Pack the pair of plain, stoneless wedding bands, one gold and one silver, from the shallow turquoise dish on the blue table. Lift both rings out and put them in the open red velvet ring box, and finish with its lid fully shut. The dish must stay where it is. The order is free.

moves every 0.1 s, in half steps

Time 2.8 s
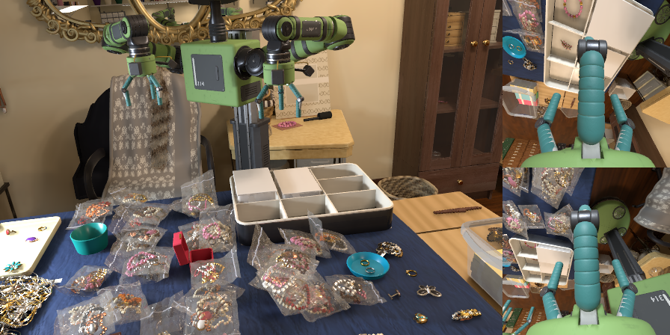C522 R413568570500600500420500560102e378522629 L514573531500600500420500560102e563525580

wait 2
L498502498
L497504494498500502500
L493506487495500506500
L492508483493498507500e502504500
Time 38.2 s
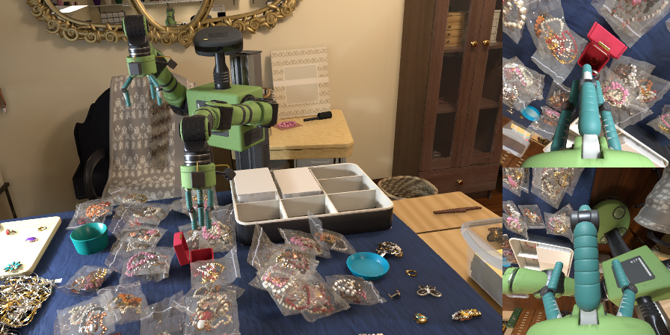C522 R413568570500600500420500560102e406545630 L460623473499596472407510537025e468578558

L493544489
L491558487
L489564487
L489560489
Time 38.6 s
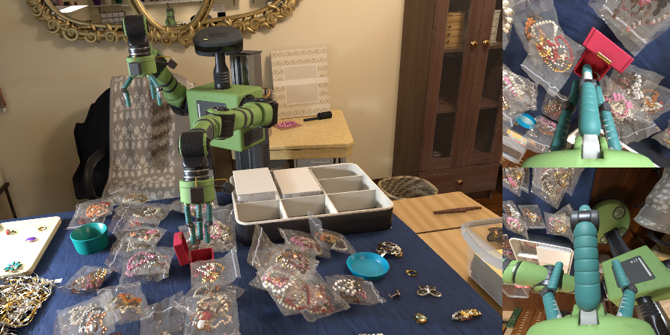C522 R413568570500600500420500560102e406545630 L458633471499596472407510537025e469583556

L493544491
L497530494
hold
hold
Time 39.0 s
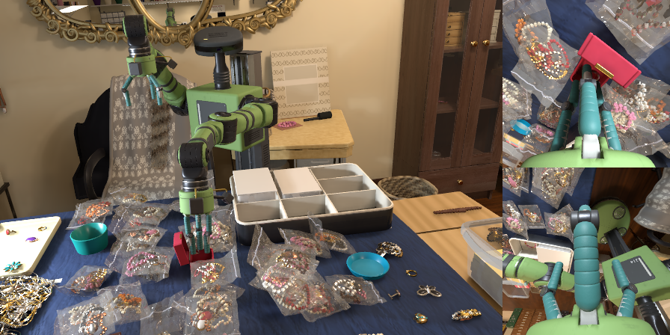C522 R413568570500600500420500560102e406545630 L458638470499596472407510537025e471587555

L498500500
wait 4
L502504500
L504508500
L504514500
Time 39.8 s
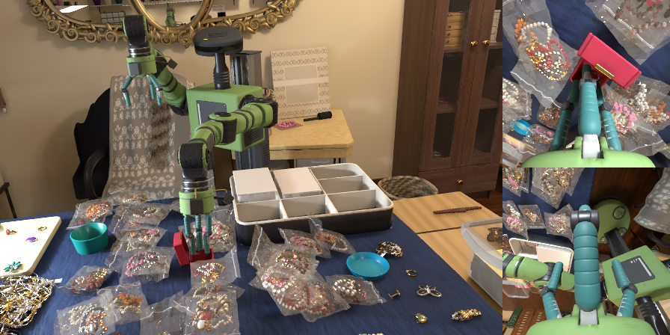C522 R413568570500600500420500560102e406545630 L458638470499596472408510537025e470587555

L502514500
L500514500
L500514500
L500514500
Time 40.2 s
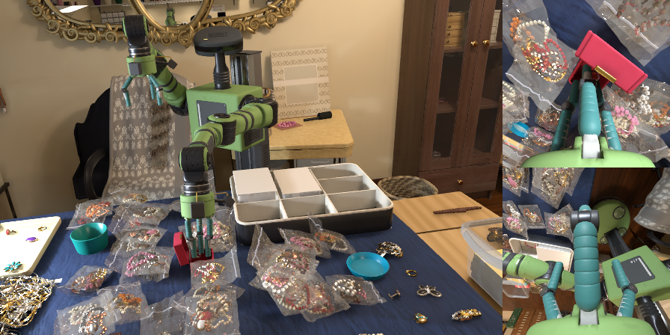C522 R413568570500600500420500560102e406545630 L458641470499596472407510537025e470589555

L500514498
L500512498
L500514496
L500514498
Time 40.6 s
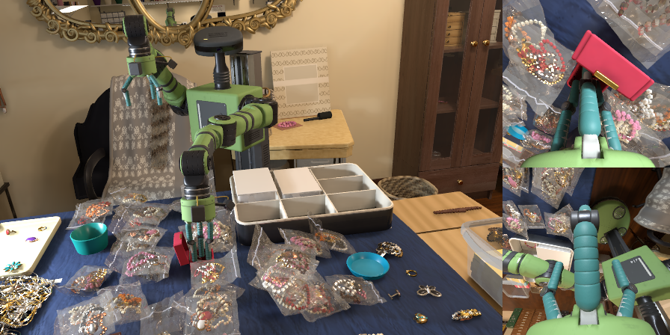C522 R413568570500600500420500560102e406545630 L458643470499596472408510537025e470590555

L500514498
hold
hold
hold
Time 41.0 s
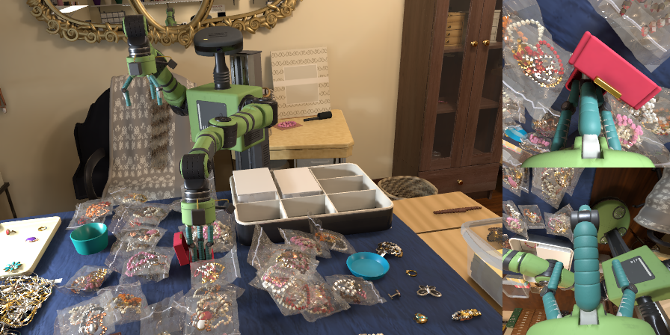C522 R413568570500600500420500560102e406545630 L458645470499596472407510537025e471591554

L500500500500500500503
hold
hold
hold
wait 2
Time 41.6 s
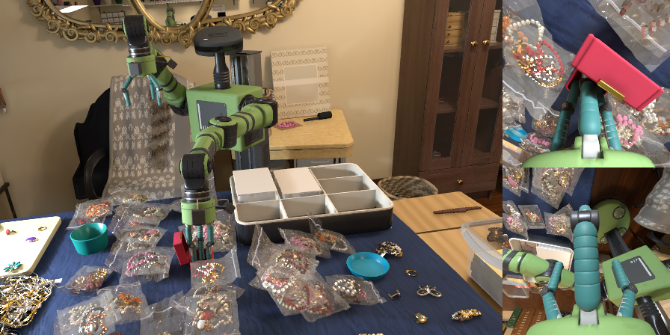C522 R413568570500600500420500560102e406545630 L458645469499596472407510537028e471591554

L500494500500500500492
L500486502
L500478502
L500472504
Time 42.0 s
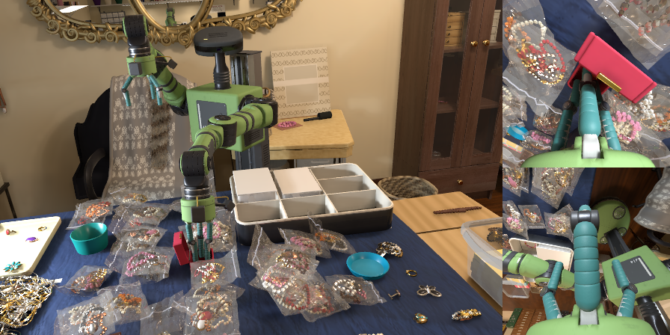C522 R413568570500600500420500560102e406545630 L458643470499596472407510537020e470590555

L500458504
L499440506
L499420510
L501412512498500502500
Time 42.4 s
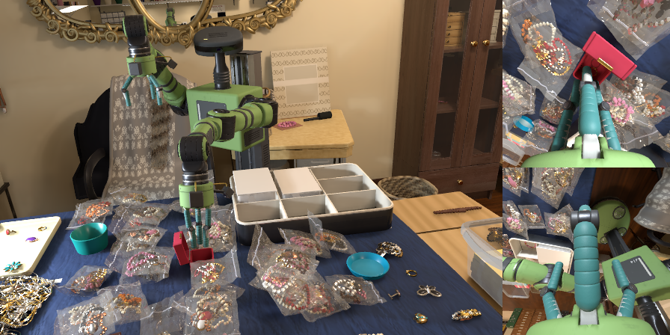C522 R413568570500600500420500560102e406545630 L458632471499596472407510537020e469585556

L501424512
L501444508
L500470504
hold
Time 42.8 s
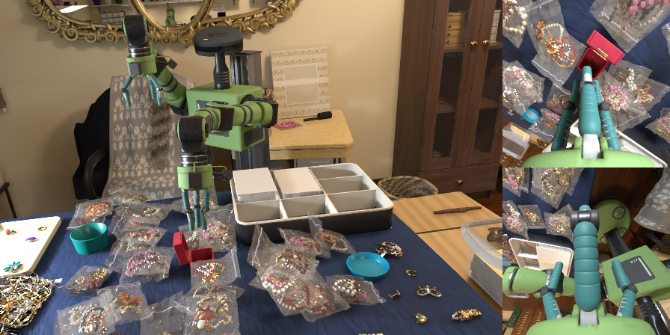C522 R413568570500600500420500560102e406545630 L458622472498596471407509537020e469579557

hold
hold
hold
L482496498496500502486
L462492496492500503500
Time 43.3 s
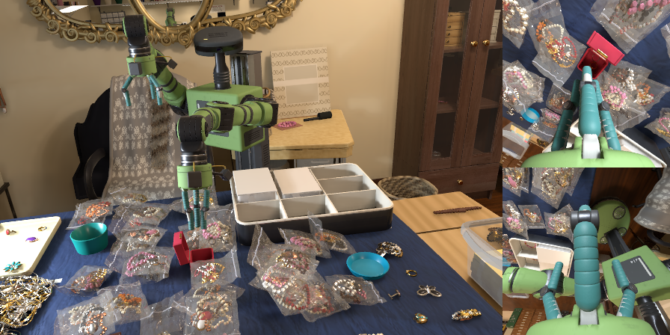C522 R413568570500600500420500560102e406545630 L457622472498595470407509536020e469579557

L432488493485500505500
L414488491481500506500
L406496491477500508500
L415508489479500508500
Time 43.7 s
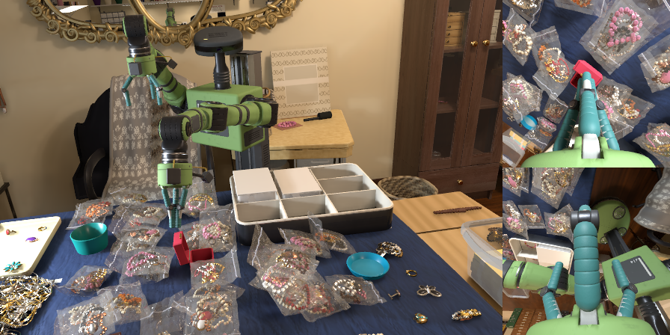C522 R413568570500600500420500560102e406545630 L443620471494591460407510535002e464579560

L439526492485500505500
L466542495
L490550497500500500500
L504548498502500500500
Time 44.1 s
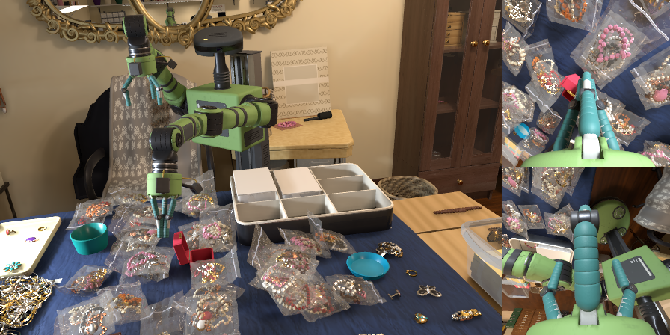C522 R413568570500600500420500560102e406545630 L437627470493590456407510535002e460583562

L520532502
L530512503e485490513
L538496506e485480513
L542488506
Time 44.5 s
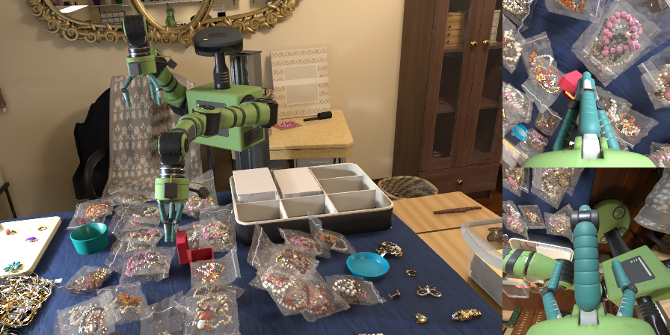C522 R413567570500600500420500560102e406545630 L441630471493590457407510535002e458583564

L546490505502500498500
L546492503
L544498500
L544504500
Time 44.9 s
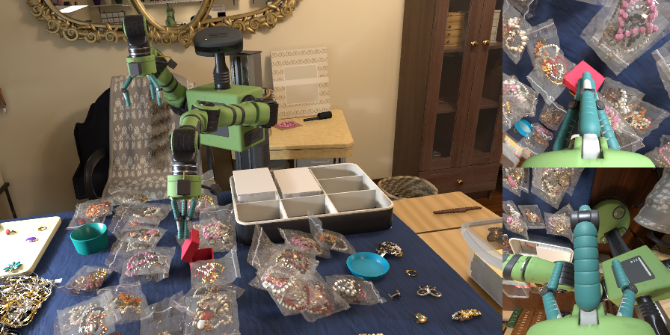C522 R413568570500600500420500560102e407545630 L449628471493590457407510535002e457581565

L544508498
L545512496
L543514496
L541518496
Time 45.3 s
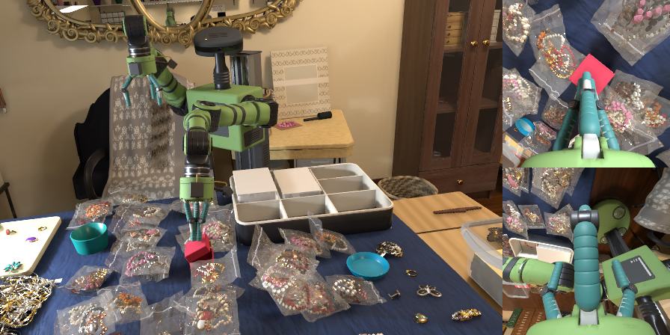C522 R413568570500600500420500560102e407545630 L457631470493590457407510535002e457580565

L533520495
L526522497
L518518498
L514514499
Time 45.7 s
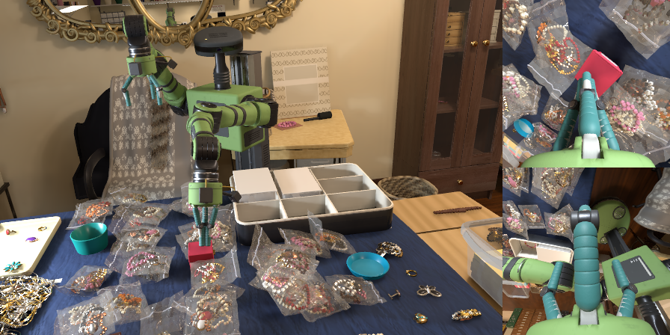C522 R413568570500600500420500560102e407545630 L462634470494590457407510535002e458581564

L508508501
hold
hold
L500502500500500500500
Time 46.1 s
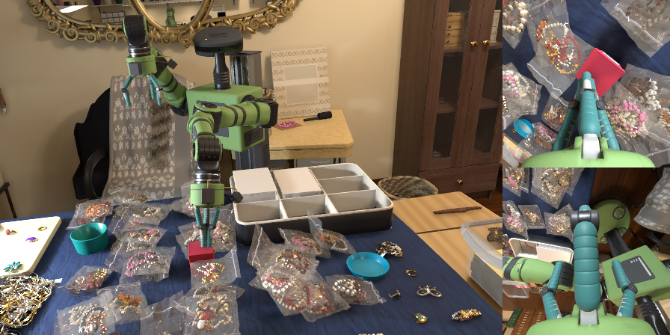C522 R413568570500600500420500560102e407545630 L462634470494590457407510535002e458582564

L500502500
hold
L500494502
L501484506
L504464517
L507442529500500500540
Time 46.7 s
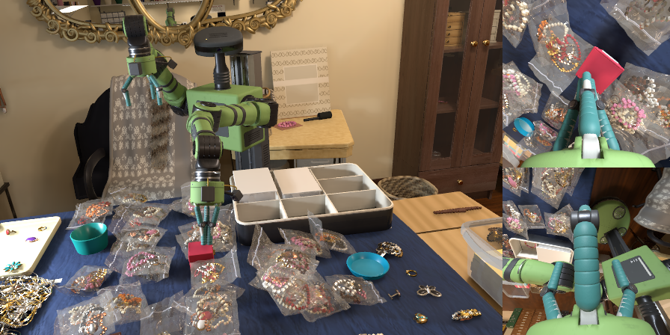C522 R413568570500600500420500560102e407545630 L463632471494590457407510535002e457580565

L512420543500500500540
L514410556500500500540
L518406562500500500540
L516412562500500500540
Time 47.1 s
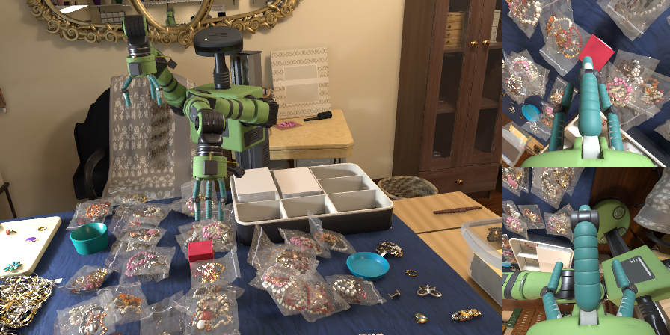C522 R413568570500600500420500560102e407545630 L465618479493590457407510535057e453571572

L513428550500500500540
L509450535502500498522
L504474517502500498500
L501490506
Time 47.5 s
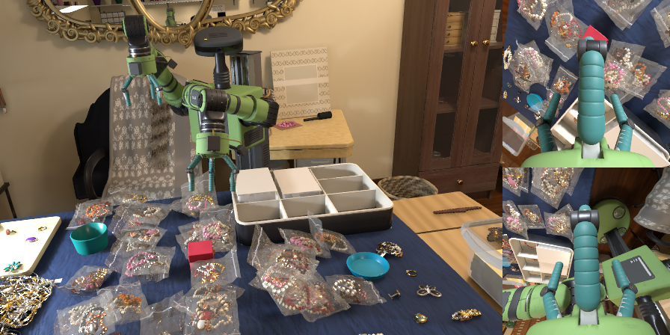C522 R413568570500600500420500560102e407545630 L467607487494590457407510535102e451565578

hold
hold
hold
hold
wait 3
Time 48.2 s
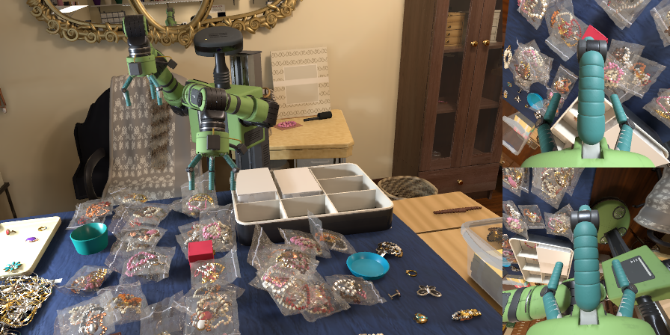C522 R413568570500600500420500560102e407545630 L467607487494590457407510535102e451565578

hold
hold
hold
hold
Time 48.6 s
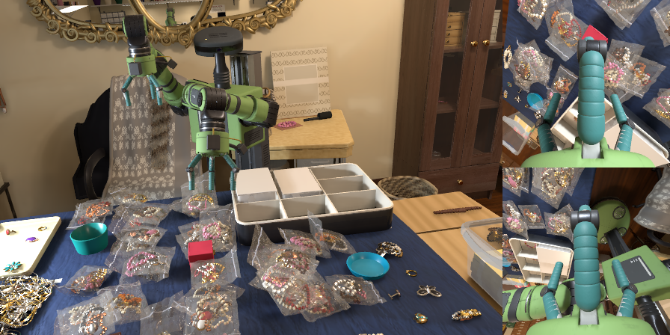C522 R413568570500600500420500560102e407545630 L467607487494590457407510535102e451565578

hold
hold
hold
hold
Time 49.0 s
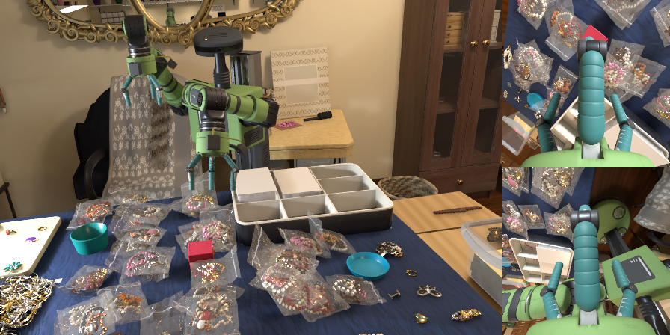C522 R413568570500600500420500560102e407545630 L467607487494590457407510535102e451565578

done
